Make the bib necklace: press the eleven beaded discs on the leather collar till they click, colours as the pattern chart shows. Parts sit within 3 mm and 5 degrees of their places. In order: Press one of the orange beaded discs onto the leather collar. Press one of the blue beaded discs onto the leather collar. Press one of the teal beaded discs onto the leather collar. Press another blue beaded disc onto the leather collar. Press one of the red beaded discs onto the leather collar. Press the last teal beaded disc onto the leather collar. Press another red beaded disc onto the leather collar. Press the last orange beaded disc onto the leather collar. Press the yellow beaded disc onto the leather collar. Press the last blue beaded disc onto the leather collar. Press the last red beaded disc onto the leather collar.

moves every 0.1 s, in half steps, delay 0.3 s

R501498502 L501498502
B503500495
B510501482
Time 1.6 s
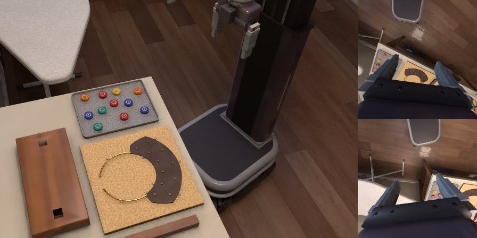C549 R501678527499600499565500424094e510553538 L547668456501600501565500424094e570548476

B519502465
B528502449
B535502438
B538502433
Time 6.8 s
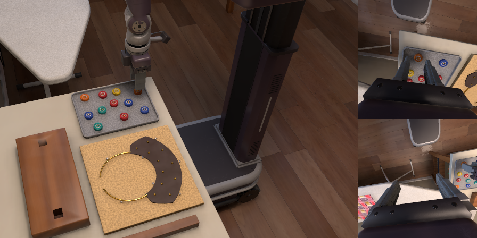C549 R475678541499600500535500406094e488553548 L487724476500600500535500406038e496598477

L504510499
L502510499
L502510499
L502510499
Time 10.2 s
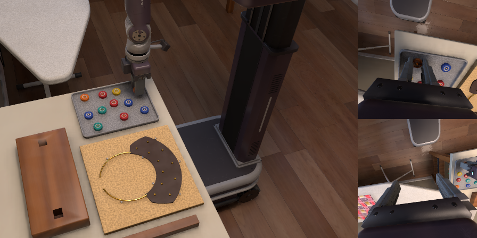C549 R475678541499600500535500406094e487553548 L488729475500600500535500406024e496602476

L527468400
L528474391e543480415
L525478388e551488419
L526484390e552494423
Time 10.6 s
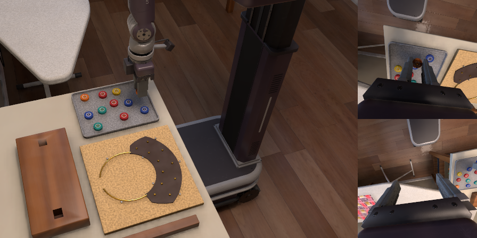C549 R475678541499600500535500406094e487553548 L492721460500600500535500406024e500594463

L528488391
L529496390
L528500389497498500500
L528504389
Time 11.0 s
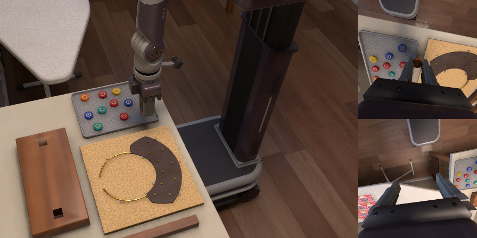C549 R476678541499600500535500406094e489553548 L497718437500600501534501406024e510592446

L529504390
L531506392
L529508396
L525510410
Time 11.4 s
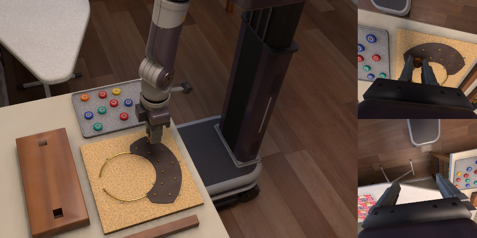C549 R475678541499600500535500406094e489553548 L501719417500600501535501406024e517594435

L519512428
L512514453
L508516472
L504512489
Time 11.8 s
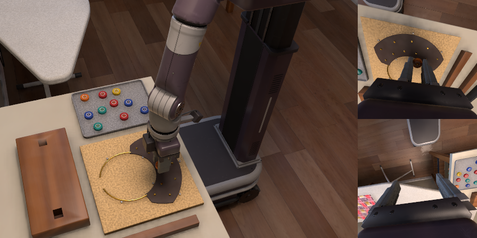C549 R475678540499600500535500406094e489553548 L507721395500600501535501406024e526602423

L502510499
hold
L501500502
hold
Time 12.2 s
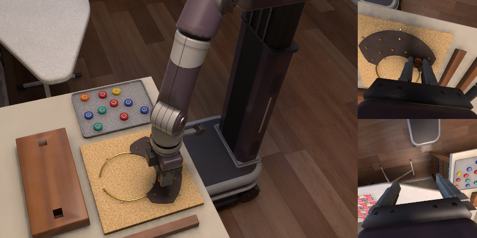C549 R475678541499600500535500406094e489553548 L508724391500600500535500406024e527607422

hold
hold
hold
L501496504
L500496506
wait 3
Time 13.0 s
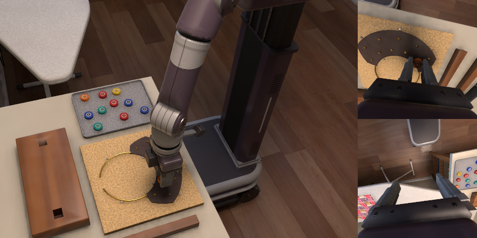C549 R475678540499600500535500406094e489553548 L508724391500600500535500406024e527607422

Re488498495 L500510503
L498522504
L498522504
L500516503
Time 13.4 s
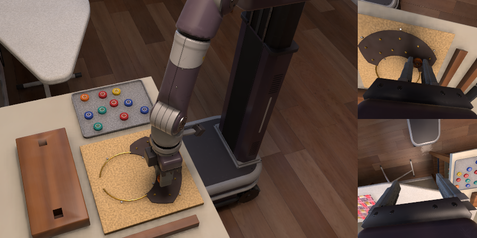C549 R475678541499600500535500406094e488553548 L507725391500600500535500406024e527608422

L500510503
L503510503
L503506503
hold
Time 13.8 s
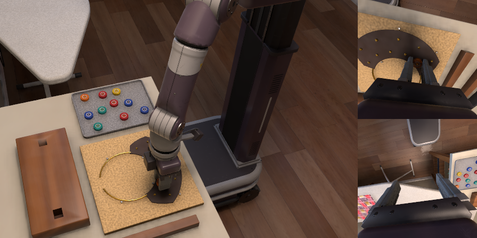C549 R475678540499600500535500406094e487553548 L507729392500600500535500406024e526611422

hold
L501502504500500500515
L501500504500500500508
hold
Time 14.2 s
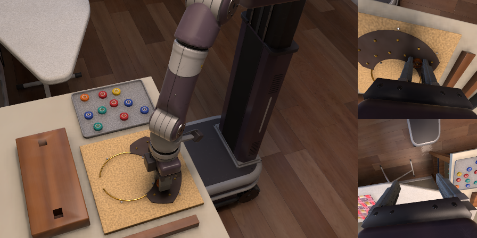C549 R475678541499600500535500406094e487553548 L507730392500600500535500406024e526612422

L501490502
L503476503
L500464506
L481464521500496500500
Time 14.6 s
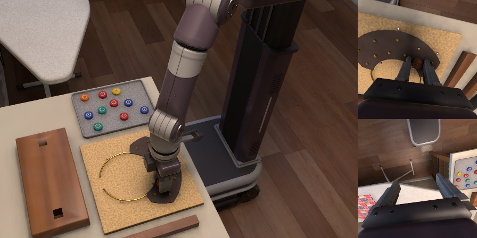C549 R475678540499600500535500406094e487553548 L507730392500600500535500406032e526613422

L461470544500492500500
L440478568500492500500
L427482581500492500500
L421486586502490499500
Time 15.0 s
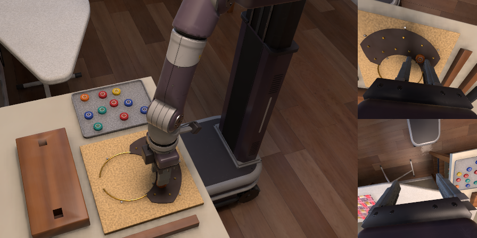C549 R476678540499600500535500406094e487553548 L503723396500600500538500408032e523605424

L420488588503490500500
L421494589501490502500
L421496589501490502500
L423500588501490502500
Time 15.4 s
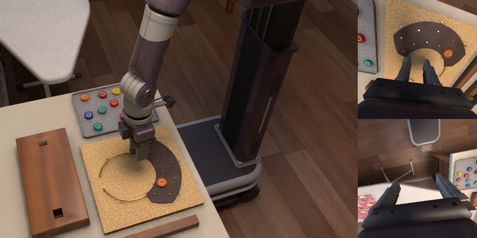C549 R475678541499600500535500406094e487553548 L489721411501600500543499410032e514602432

L420502588501490502500
L420506588501490502500
L421508586501490502500
L432512574501490502500
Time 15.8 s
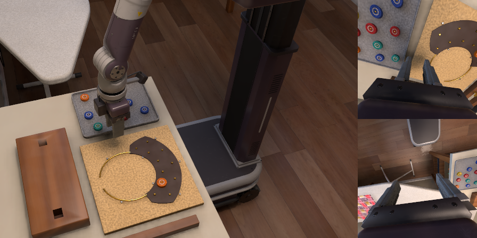C549 R475678541499600500535500406094e487552548 L473721428501600499550499413032e504602445

L448514559501492502500
L466516540501494502500
L478516524501496502500
L491514511
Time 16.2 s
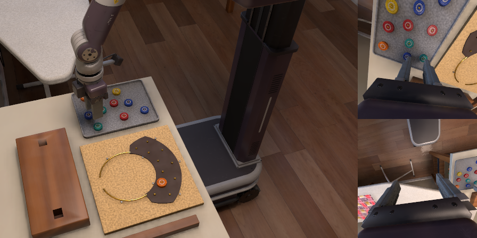C549 R475678541499600500535500406094e487552548 L458723444501600499556499417032e496607458

L498510504
hold
hold
L503498500
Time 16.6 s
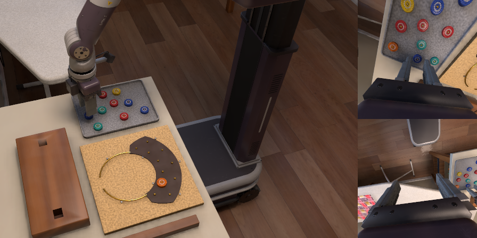C549 R475678541499600500535500406094e487552548 L453726449501600500558499419032e493613462

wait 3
L502498499
hold
hold
L503498500
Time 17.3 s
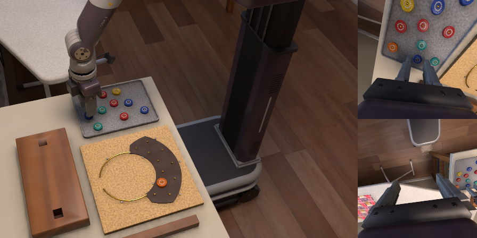C549 R475678541499600500535500406094e487552548 L454727449500600500558500419032e494613462

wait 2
L501510502
L500520500
L500522500
L500516500
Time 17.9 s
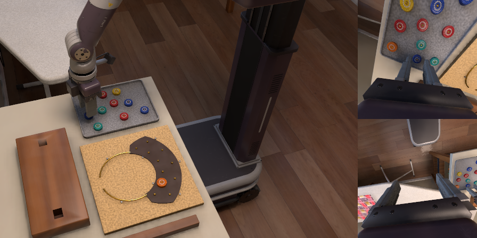C549 R475678541499600500535500406094e487552548 L454727449500600500558500419032e494613462

L501512502
L501508502
hold
hold
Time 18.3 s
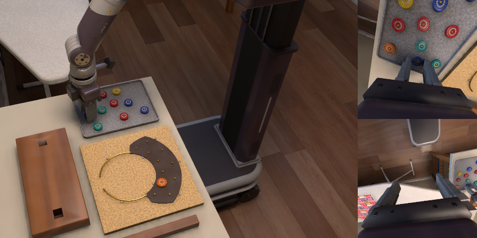C549 R475678541499600500535500406094e487552548 L453731448501600500558500419032e494618462

hold
L503498500500500500468
hold
hold
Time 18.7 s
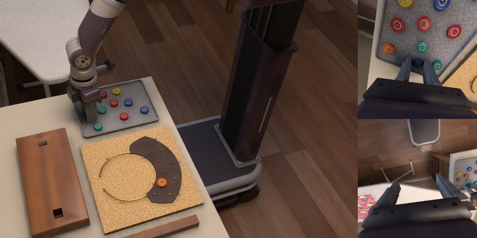C549 R475678541499600500535500406094e487552548 L453733449500600500558500419032e494620462

hold
L501488502
L501472502
L509460489
L525454471
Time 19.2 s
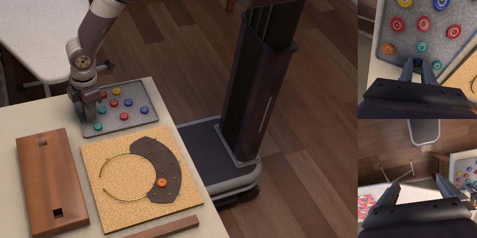C549 R475678541499600500535500406094e487553548 L454732449500600500558500419024e494619462

L542458448
L555464429
L564472418
L567476416
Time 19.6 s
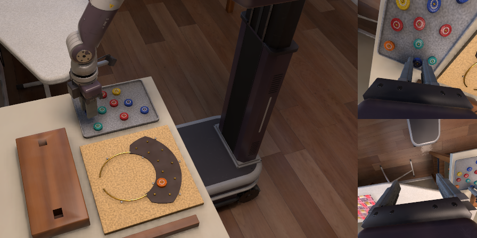C549 R475678541499600500535500406094e487553548 L455726446500600500558500419024e494612460

L567482416
L567488416
L566494417
L566496417
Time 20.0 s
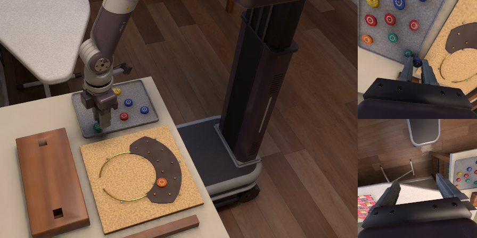C549 R475678541499600500535500406094e487553548 L467719430500600501558501419024e501603448

L566500414
L566502414497500500500
L567506416
L566508417
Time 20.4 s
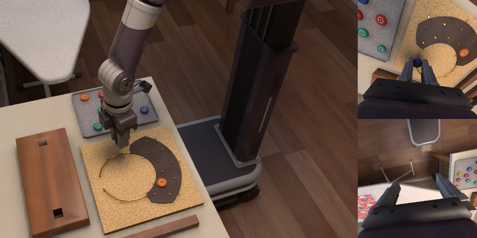C549 R475678541499600500535500406094e487553548 L481718412500600501558501419024e510602436

L561510424
L551510437
L537512455
L523516472
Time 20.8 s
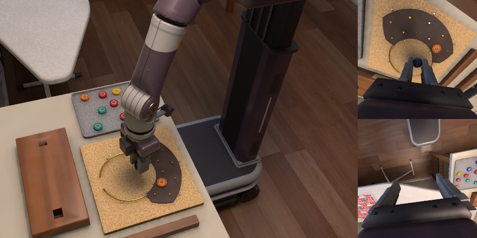C549 R475678541499600500535500406094e487553548 L494720395500600501558501419024e519605426

L511514485
L506510495
L503506500
hold
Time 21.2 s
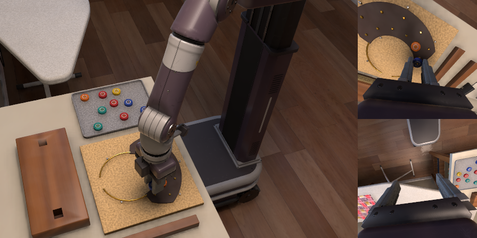C549 R475678540499600500535500406094e487553548 L502723384500600501558501419024e525610421

hold
hold
hold
hold
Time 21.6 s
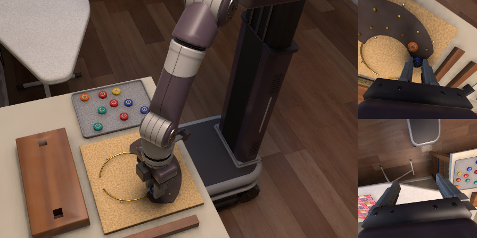C549 R475678540499600500535500406094e487553548 L503725383500600500558500419024e526612420

L498496504
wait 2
L503498503
hold
L503500503
L503510503
L503522500
L503522500
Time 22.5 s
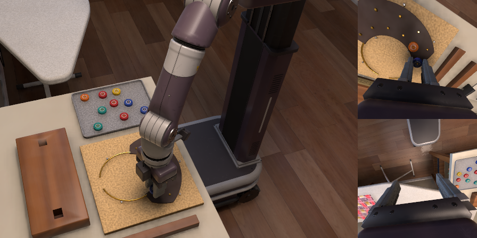C549 R475678540499600500535500406094e487553548 L502725383500600500558500419024e526612420

L501516502
L501512502
L500510503
L501508502
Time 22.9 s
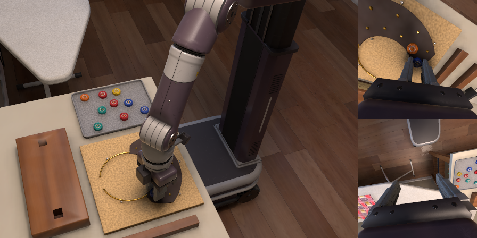C549 R475678540499600500535500406094e487553548 L503728383500600500558500419024e526616420

hold
hold
L501506502500500500514
L501504502500500500508
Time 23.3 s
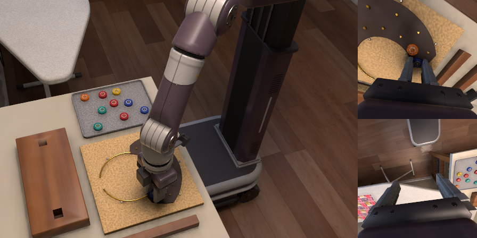C549 R476678541499600500535500406094e487553548 L503730383500600500558500419024e526619420

L501500502
L501492502
L503474503
L499462508
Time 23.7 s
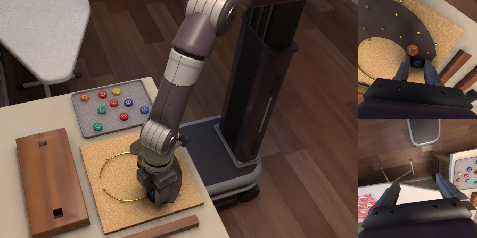C549 R475678541499600500535500406094e487553548 L503730383500600501558501419032e526619420

L488462526
L475472548
L461480571
L451482584
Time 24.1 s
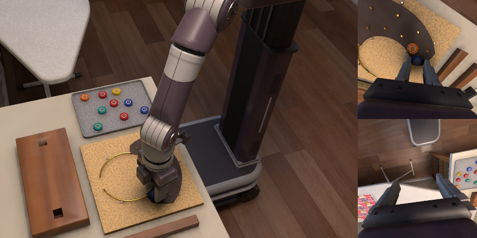C549 R475678540499600500535500406094e487553548 L503727384500600500558500419032e526614420

L448486593
L448488595
L451492596
L451494596
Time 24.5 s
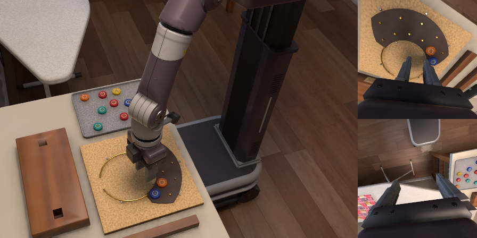C549 R475678540499600500535500406094e487553548 L494722399500600500558500419032e517604429

L448498593
L446500594
L446502594
L448504595
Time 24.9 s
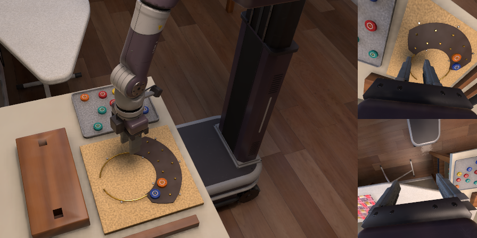C549 R475678541499600500535500406094e487553548 L483720418500600499558499419032e507601441

L449506594
L449508591
L455510579501502502500
L466514564
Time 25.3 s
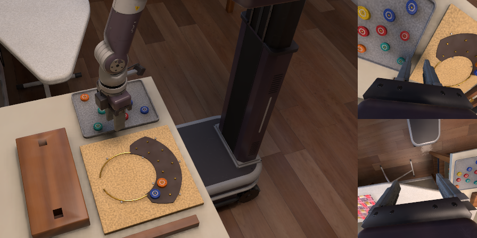C549 R475678541499600500535500406094e487553548 L472721437501600499558499419032e499602454

L478514542
L488516526
L494512511
L498510504
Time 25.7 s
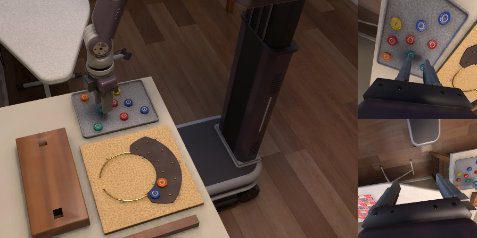C549 R475678541499600500535500406094e487552548 L464724452501600499557499418032e495605463

L500504500
hold
hold
hold
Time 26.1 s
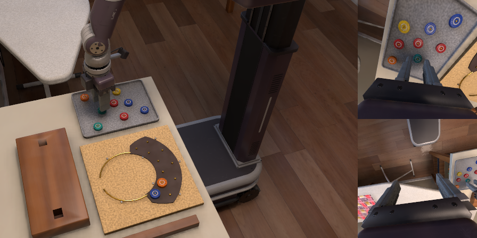C549 R475678541499600500535500406094e487552548 L462727454500600500557499418032e494608464

hold
hold
L503500500
L504500499
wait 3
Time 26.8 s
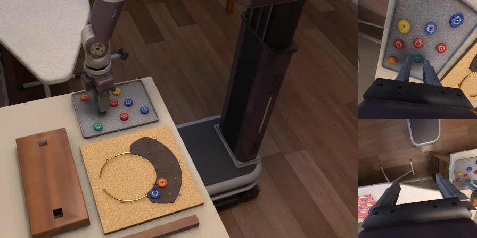C549 R475678541499600500535500406094e487553548 L462727454500600500557500418032e495608464

L500508500
L500518500
L503520500
L503516500
L501512502
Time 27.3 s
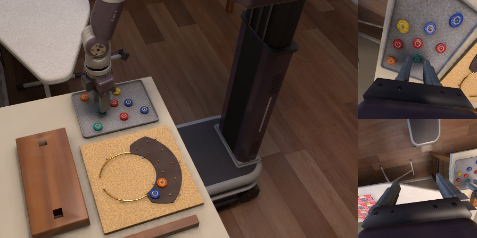C549 R475678541499600500535500406094e487553548 L462728454500600500557500418032e494610464

L501508502
hold
hold
hold
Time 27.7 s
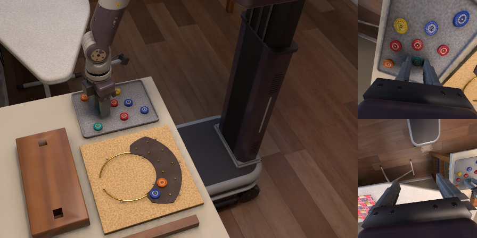C549 R475678541499600500535500406094e487552548 L462732454500600500557500418032e494613464

L501500502500500500468
hold
L503498500
hold
L502488499
